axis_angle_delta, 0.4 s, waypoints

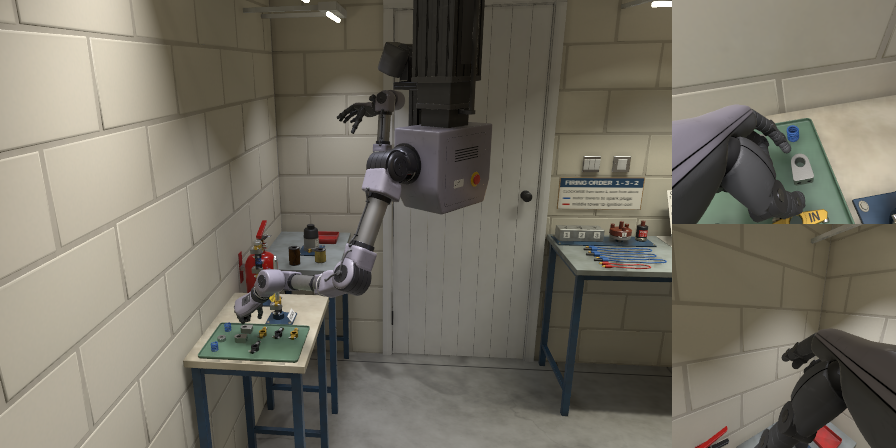R 579 -122 691, 45 50 -74, 89 -24 38, 96, tips 15 -12 123, 26 105 124, 5 106 125, -16 106 122, -40 102 103. L 454 483 75, 30 -35 -89, -64 -77 9, 31, tips 15 -15 124, 23 -78 126, 5 -44 74, -11 -40 66, -27 -38 59. Base. Camera -1016 1383 912, 71 -64 -28, -67 -74 -2

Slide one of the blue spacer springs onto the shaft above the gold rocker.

right position: 0.0 0.0 0.0
left position: -1.5 16.0 -2.2; rotation: -0.70 -0.71 0.06 2.3; gripper: 3.1; thumb: 0.0 0.0 0.0; index: 0.0 0.1 0.0; middle: 0.0 0.0 0.0; ring: 0.0 0.0 0.0; little: 0.0 0.0 0.0
base: 0.0 0.0 0.0
